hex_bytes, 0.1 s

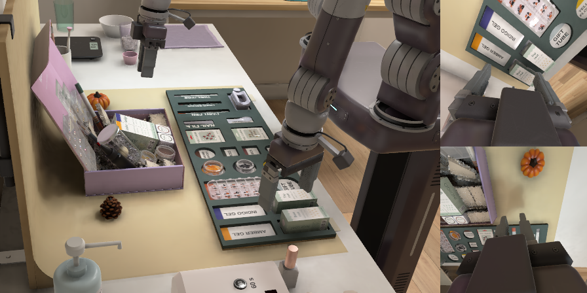R -136 546 1220, -11 99 -9, -35 4 93, 26. L 174 585 803, -3 100 8, 79 -3 62, 94. Base. Camera 674, 5 52 85, 100 -9 0

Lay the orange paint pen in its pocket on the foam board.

8E278183886B920859C6A85A7A17CC80D7E468B014800800800
